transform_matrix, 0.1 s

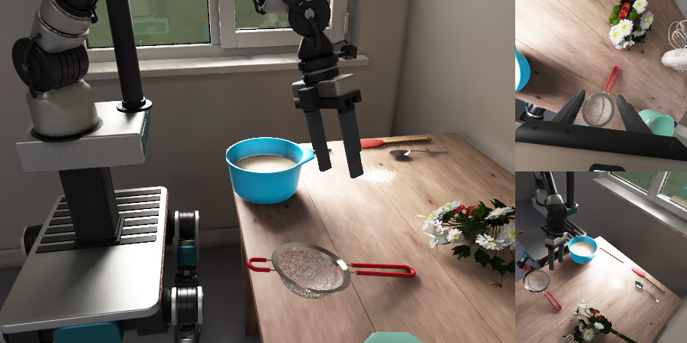R 326 555 206, 23 20 -95, 88 38 29, 76. Camera 988 308 579, -87 12 -48, 15 99 -1
matrix: -0.419 0.879 0.228 0.326 0.904 0.378 0.202 0.555 0.091 0.291 -0.952 0.206; gripper: 0.076

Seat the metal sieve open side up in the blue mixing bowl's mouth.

matrix: -0.293 0.946 0.134 0.362 0.923 0.244 0.296 0.560 0.247 0.211 -0.946 0.175
